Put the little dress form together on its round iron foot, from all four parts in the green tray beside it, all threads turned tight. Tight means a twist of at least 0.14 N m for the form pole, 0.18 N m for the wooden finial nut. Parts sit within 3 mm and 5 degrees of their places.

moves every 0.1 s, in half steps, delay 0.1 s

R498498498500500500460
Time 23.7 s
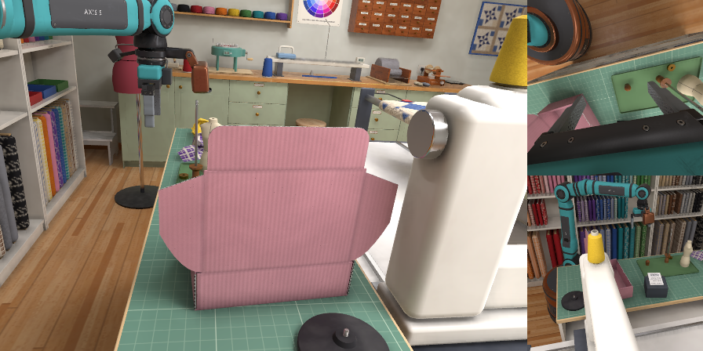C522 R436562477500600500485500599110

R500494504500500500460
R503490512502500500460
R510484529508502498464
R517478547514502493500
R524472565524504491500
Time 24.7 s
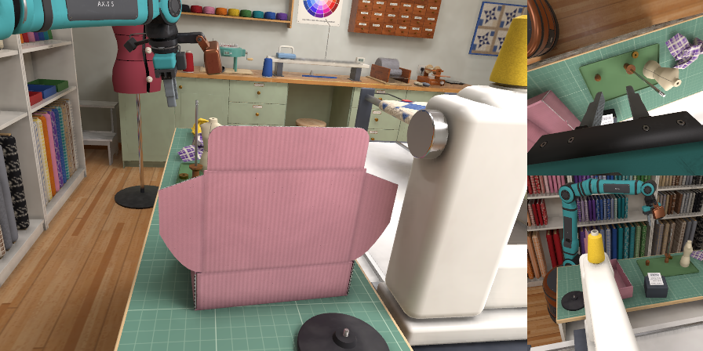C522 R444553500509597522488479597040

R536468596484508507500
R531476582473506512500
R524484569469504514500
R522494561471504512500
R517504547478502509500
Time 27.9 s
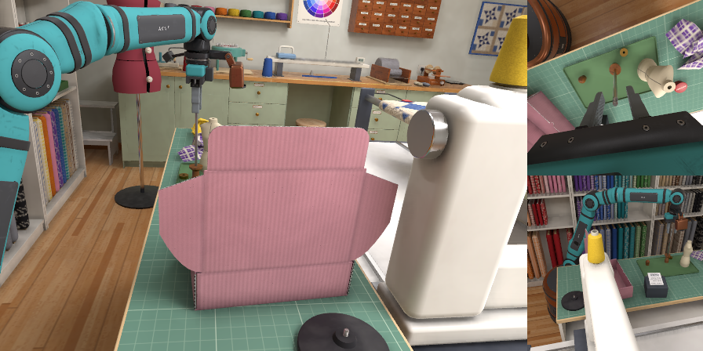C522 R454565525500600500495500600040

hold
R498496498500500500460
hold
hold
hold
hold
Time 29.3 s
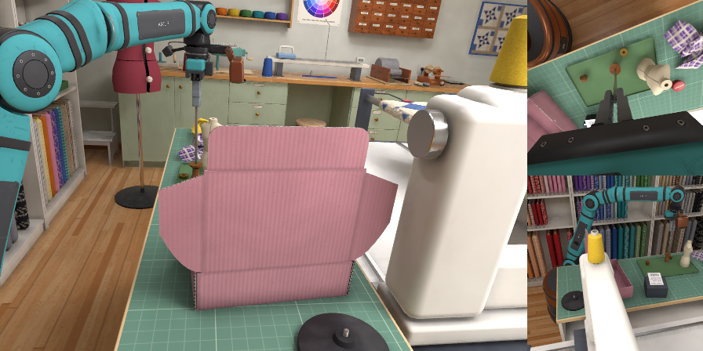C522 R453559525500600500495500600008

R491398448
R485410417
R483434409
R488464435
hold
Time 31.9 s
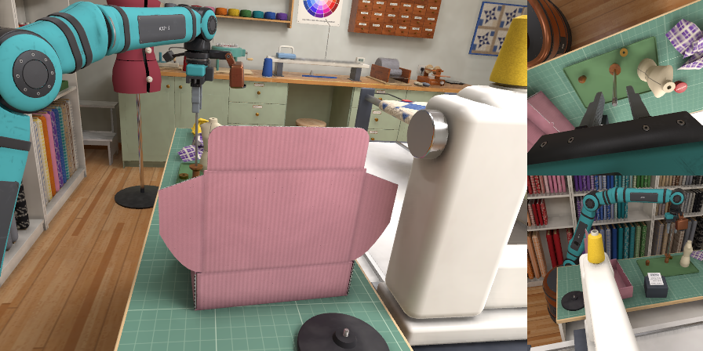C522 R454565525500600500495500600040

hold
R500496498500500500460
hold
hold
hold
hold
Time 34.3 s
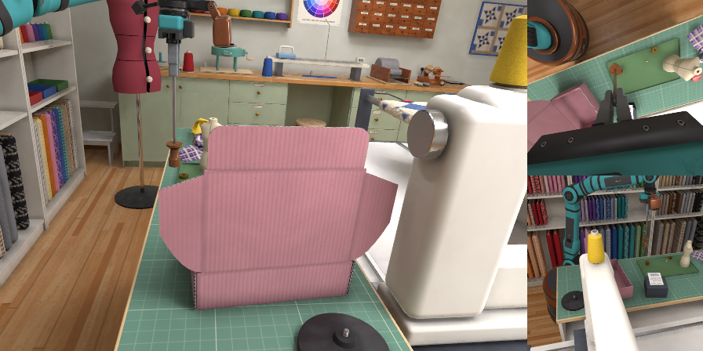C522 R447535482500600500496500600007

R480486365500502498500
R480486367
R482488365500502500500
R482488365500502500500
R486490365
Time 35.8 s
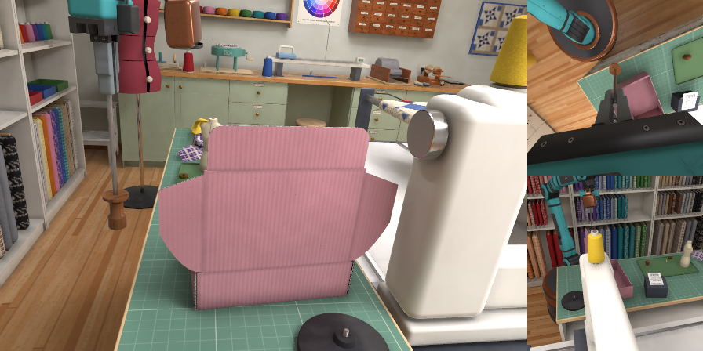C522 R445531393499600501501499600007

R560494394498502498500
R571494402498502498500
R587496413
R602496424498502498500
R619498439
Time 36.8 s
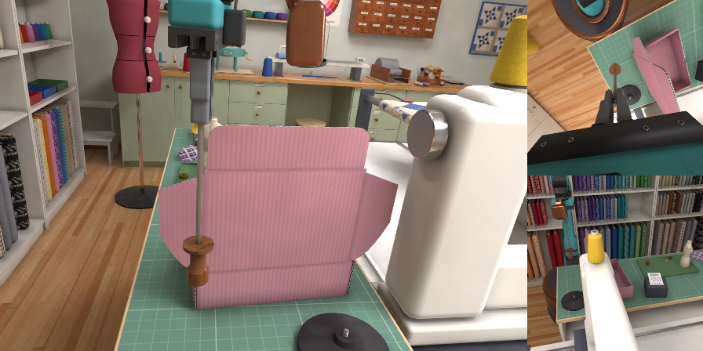C522 R487531363499600500504500600007

R633514508
R631518513
R629522517
R627528521
R624538523
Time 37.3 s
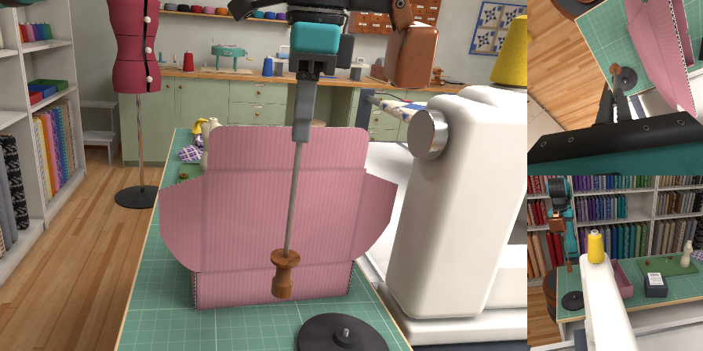C522 R517535365499600500504500600007

R620548525
R601558522
R577566518
R547562511
R522548507
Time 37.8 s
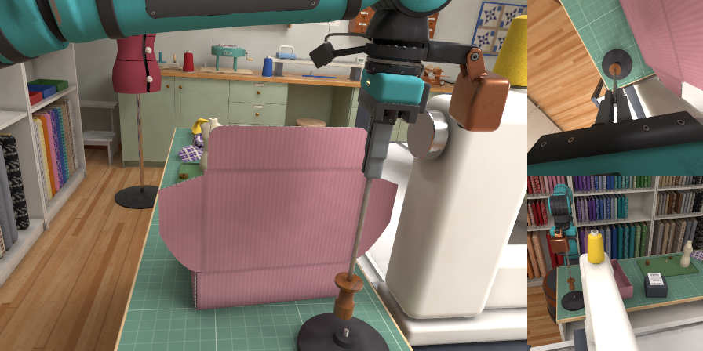C522 R540547370499600500504500600007

R506528504
hold
hold
hold
hold
hold
R498498500
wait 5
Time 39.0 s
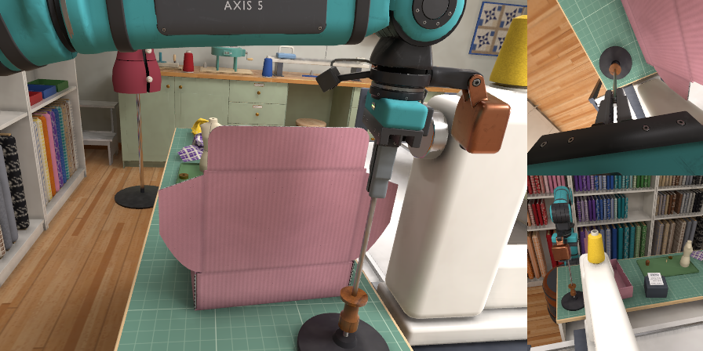C522 R542553371500600500504500600007

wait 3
R496498502
R496500504
R496502504
R496504502
R496506500
R498508500
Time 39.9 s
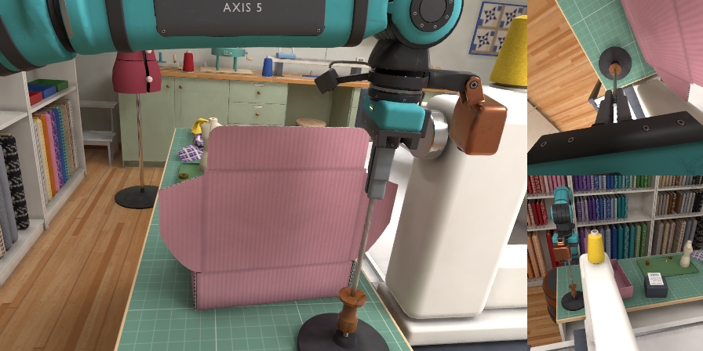C522 R542554371500600500504500600007

R498508500
R498510500
R498508498
R498510498
hold
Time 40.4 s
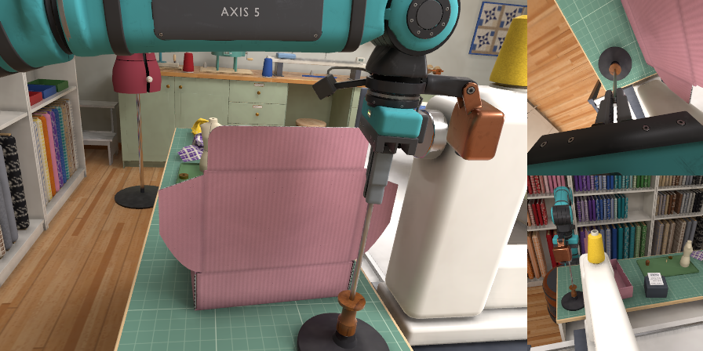C522 R542555371500600500504500600007

R500498500
hold
hold
R496498500
hold
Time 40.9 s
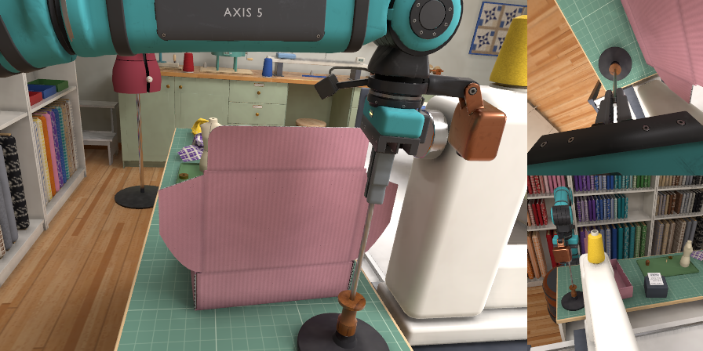C522 R542555371500600500504500600007

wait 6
R500500500
hold
R500500498
R500500498
R500502498
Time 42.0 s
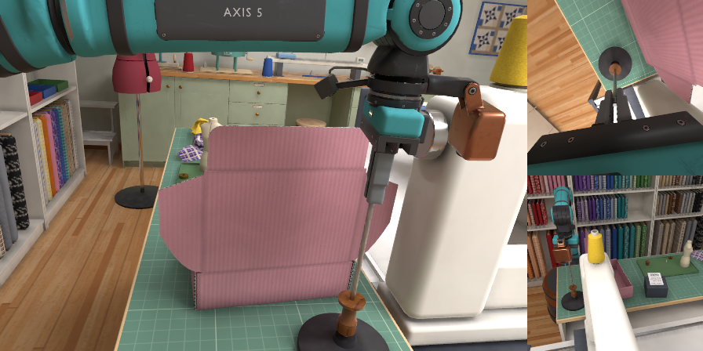C522 R542555371499600500504500600007

hold
R498504500
R498508500
R498510500
R498498500
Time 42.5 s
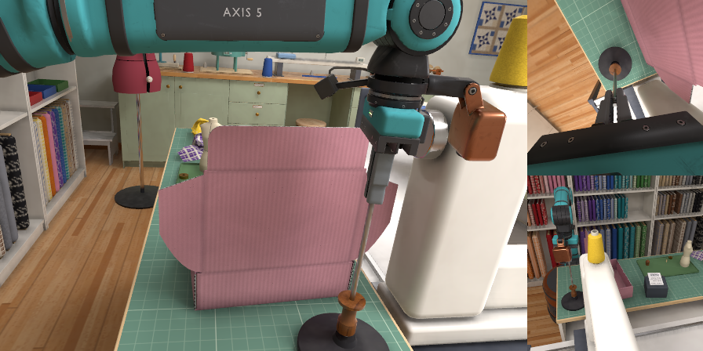C522 R542555371500600500504500600007

hold
hold
hold
hold
hold
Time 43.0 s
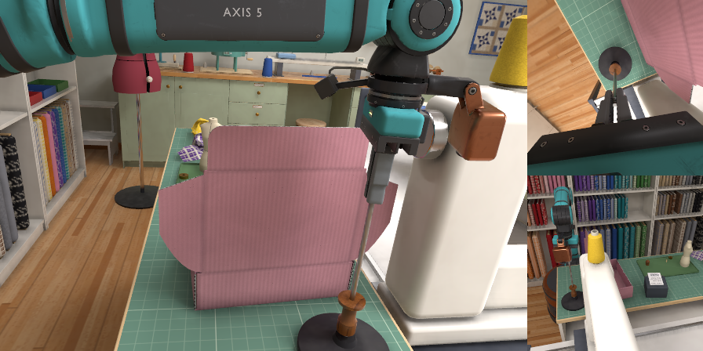C522 R542555371500600500504500600007

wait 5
R500500500
hold
hold
R500500498
R500502498
hold
R498504500
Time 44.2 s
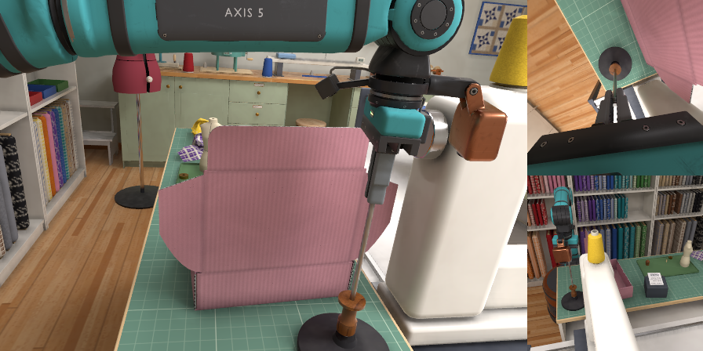C522 R542555371499600500504500600007

R498506500
R498510500
R498498500500500500500
R500498500
hold
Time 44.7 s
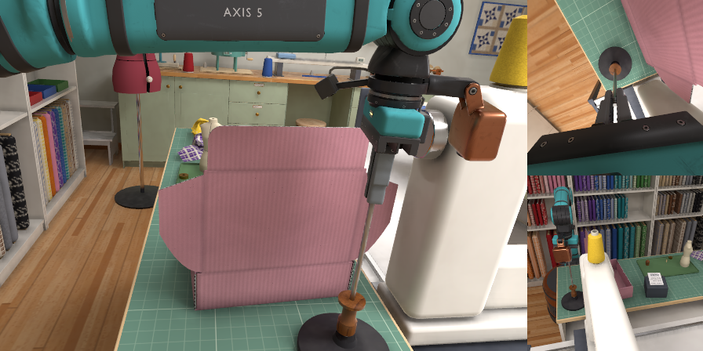C522 R542555371499600500504500600007

hold
hold
hold
R498498500500500498500
hold
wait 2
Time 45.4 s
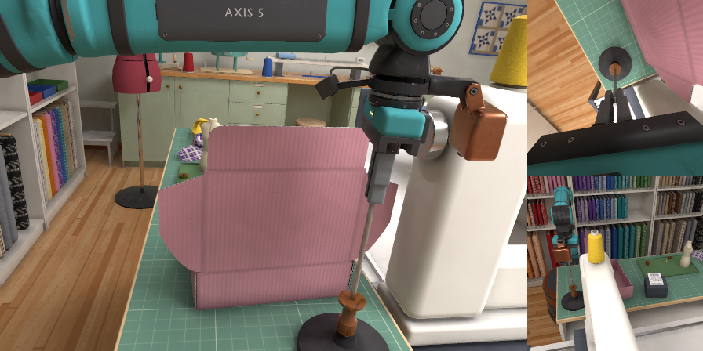C522 R542555371499600500504500600007

hold
R498498498
hold
R500498498
R500498500
hold
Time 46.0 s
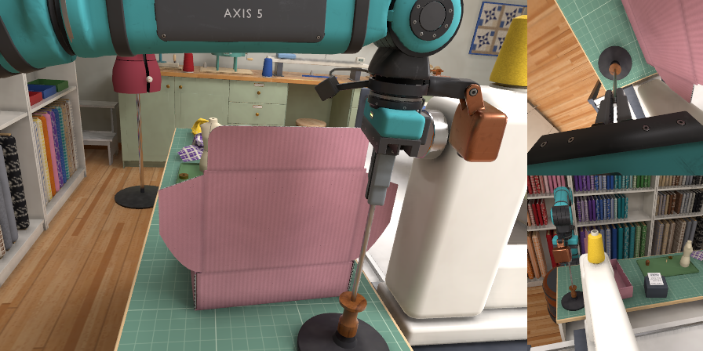C522 R543556371500600500504500600007

hold
R498498500
R498500500
R498502500
R498504500
R498504500
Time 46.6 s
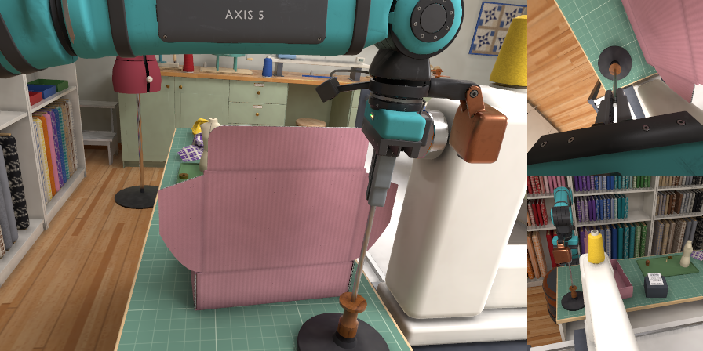C522 R543556371500600500504500600007

R498502498
R498500498
hold
hold
R500500498500548500500
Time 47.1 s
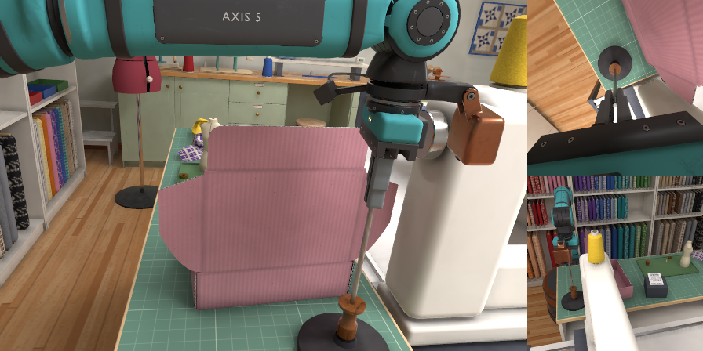C522 R542557371500600500504500600007

R500500496500594500500
R498500496500628500500
R498500496500634500500
R496500496500636500500
R496500496500636500500
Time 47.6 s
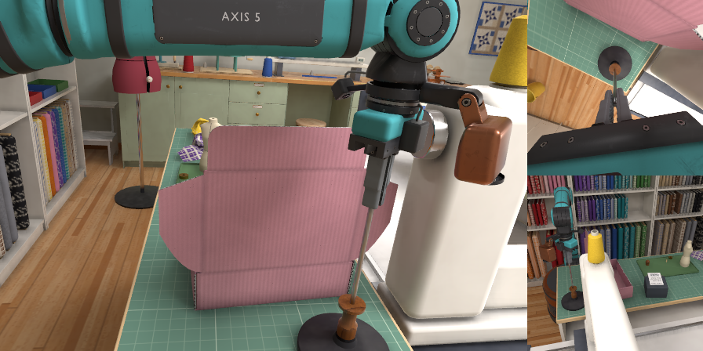C522 R542557371500600500571500570007

R494500496500636500500
R494500496500636500500
R494500496502636500500
R494500498500634500500
R494500498500632500500
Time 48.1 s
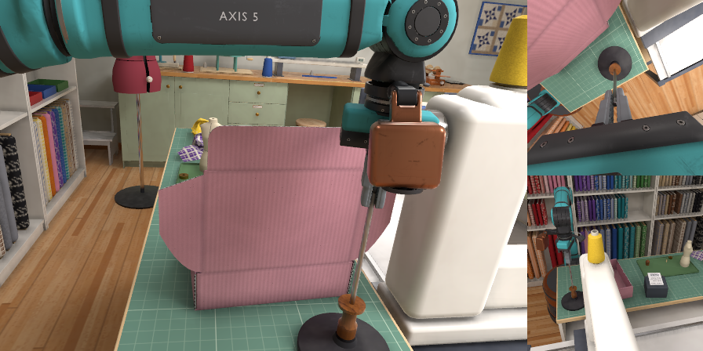C522 R542557371500600500597500474007

R494500500500630500500
R494500500500618500500
R494500500500578500500
hold
hold
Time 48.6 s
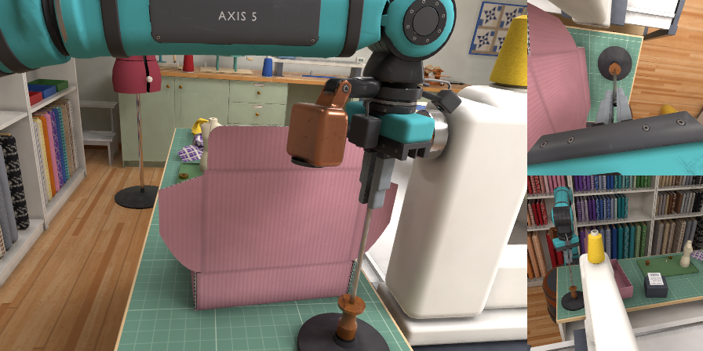C522 R541557371500600500546499411007

hold
R498496500
hold
hold
R496496500500500498500
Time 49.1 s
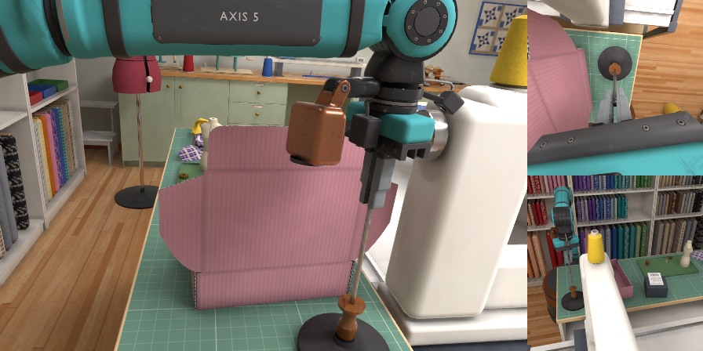C522 R542557371500600500545500411007

hold
R498496500500500500500
hold
hold
R496496500
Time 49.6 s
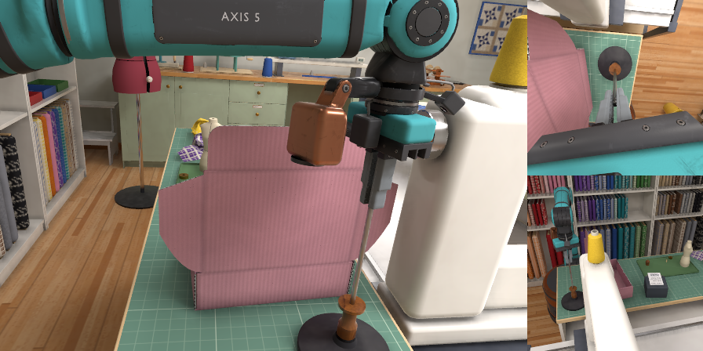C522 R542557371500600500545500411007

hold
R496496500500500500512
hold
hold
hold
R498500500500490500500
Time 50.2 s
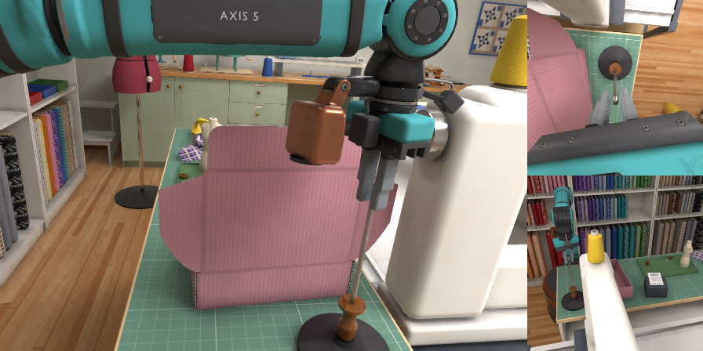C522 R541557371500600500545500411019

R498500500500452500500
R496500498500410500500
R496500498500380500500
R496500500500372500500
R498498500500370500500
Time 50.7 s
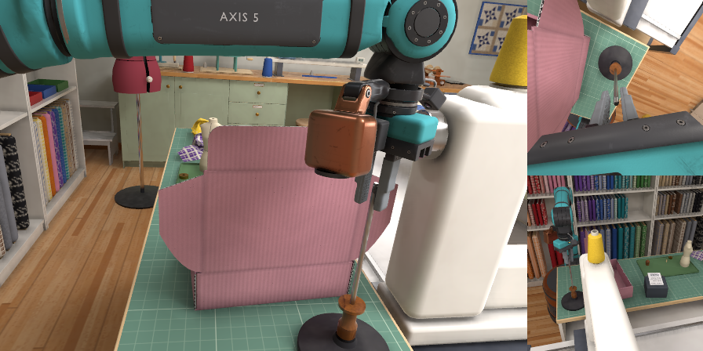C522 R541557371500600500579500439019

R500498500500370498500
R500498500500370498500
R498498500500370498500
R498498500500370500500
R500498500500370500500
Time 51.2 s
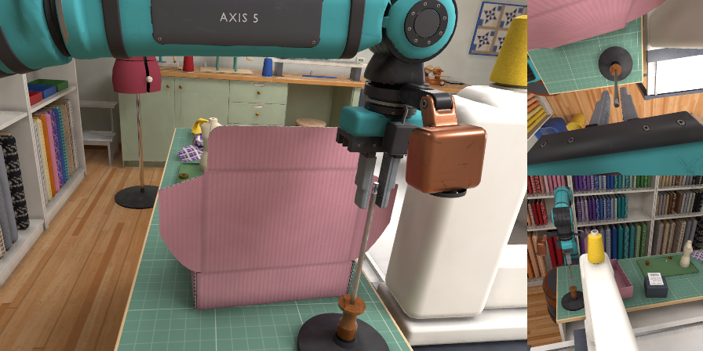C522 R542558371500600500594500534019

R500498500500370500500
R500498500500370500500
R498496500500374500500
R498496500502410500500
R498498500502452498481
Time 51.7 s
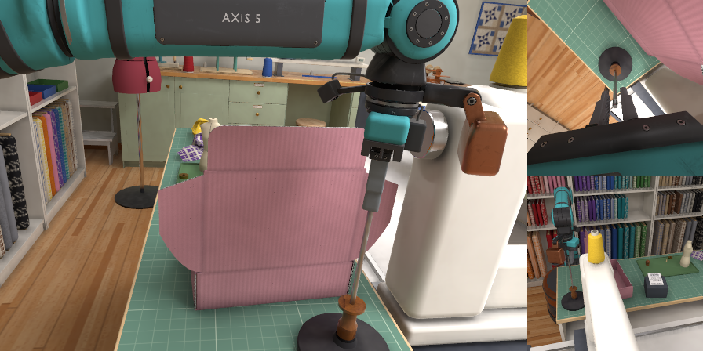C522 R542558371499600500522501598019

hold
R498498500
R498498502500502500500
R498498500500506500500
R498498500500542500500
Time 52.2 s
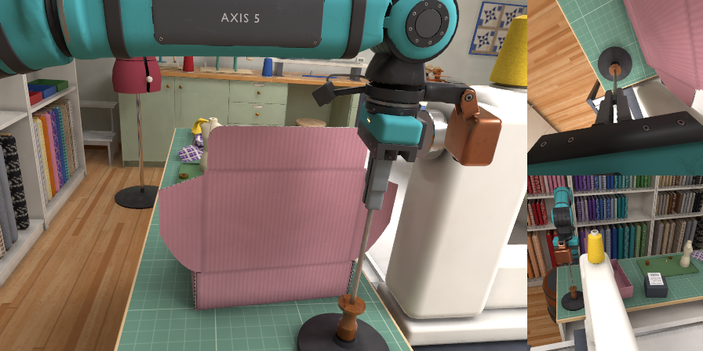C522 R542558371500600500501500600007

R498498500500584500500
R498498500500616500500
R498498500500628500500
R498498500500630500500
R498498500500630500500
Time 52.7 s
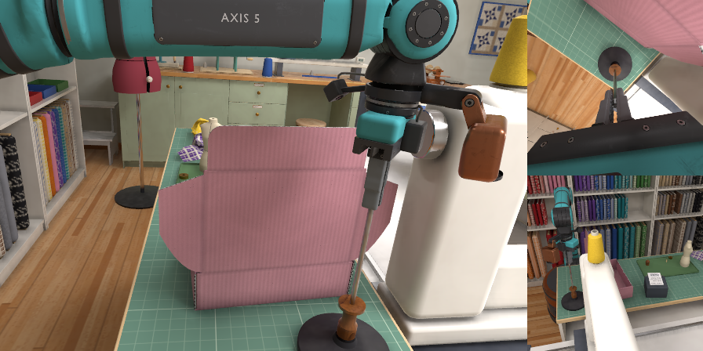C522 R542558371500600500559500581007

R498498500500630500500
R498498500500630500500
R498498500500630500500
R498498500500630500500
R496498500500630500500
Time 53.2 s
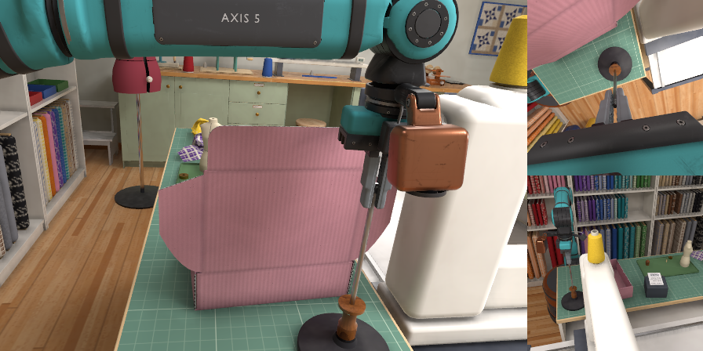C522 R542558371500600500600500494007

R496498500500630500500
R496498500500630500500
R496498500500598500500
R496498500500554500500
hold
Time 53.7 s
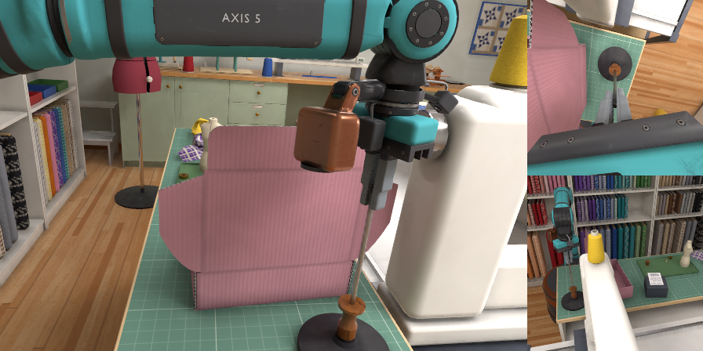C522 R542558371500600500552500414007

R496498500500504500500
hold
hold
R498498500500500500500
hold
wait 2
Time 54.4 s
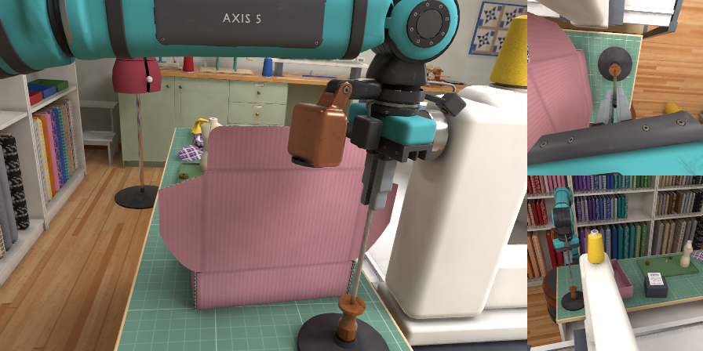C522 R542558371500600500544500410007

hold
R498498500500500500500
hold
hold
hold
R498498500500500500512
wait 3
R498498500500484500500
R496498500500446500500
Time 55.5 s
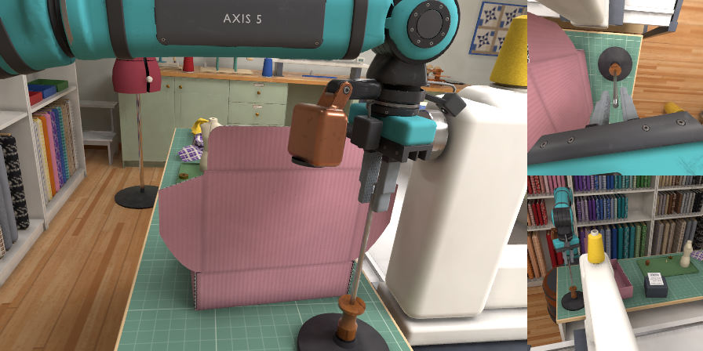C522 R542558371500600500544500410019

R496498500500408500500
R496496500500384500500
R496496498500374498500
R498498500500370498500
R496498500500370498500
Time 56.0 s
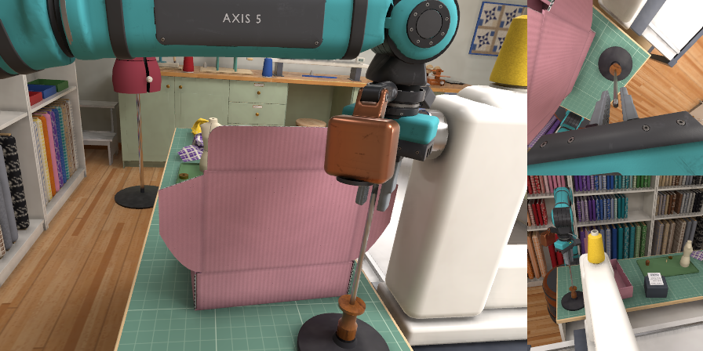C522 R542558371500600500590500455019

R498498500500370500500
R498498500500370500500
R498498498500370500500
R498498500500370498500
R498496500500370498500
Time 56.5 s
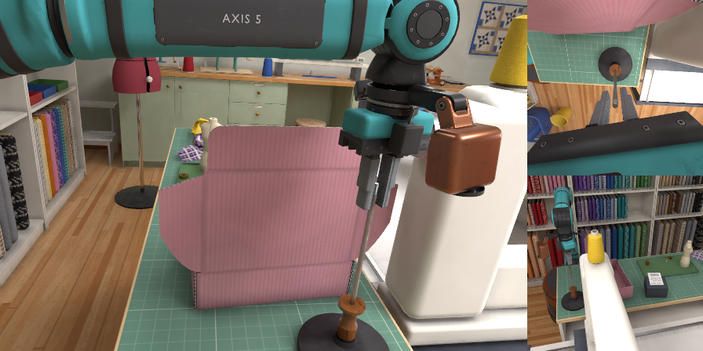C522 R542558371500600500585500552019

R498496500500370498500
R498498498500374500500
R498498498500410500500
R498498500500452500481
hold
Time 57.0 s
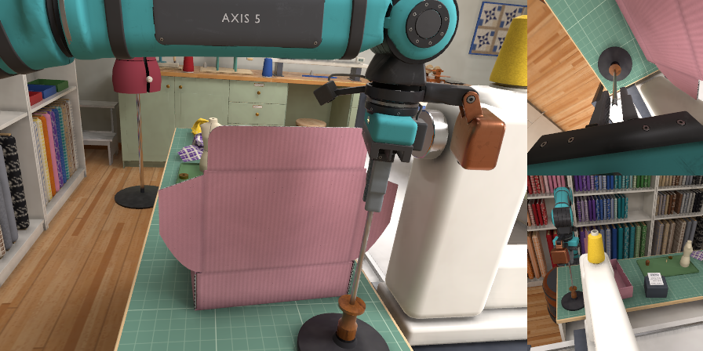C522 R542558371500600500508500600019

hold
hold
R498498500500506500500
R498498500500542500500
R498498500500586500500
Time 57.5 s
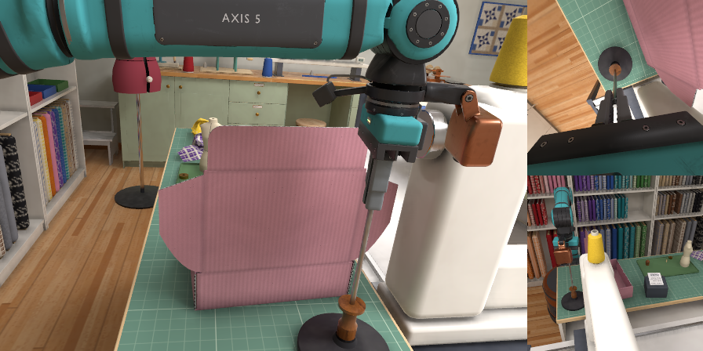C522 R542558371500600500503500600007

R498498500500616500500
R498498500500628500500
R496498500500630500500
R496498500500630500500
R498498500500630500500
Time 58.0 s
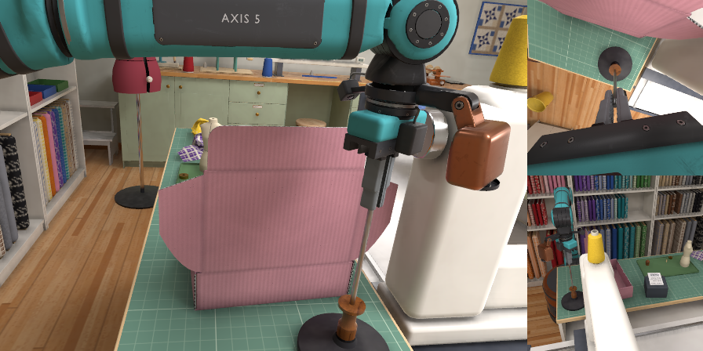C522 R542558371500600500580500560007

R498498500500630500500
R498498500500630500500
R496498500500630500500
R496498500500630500500
R496498500500630500500
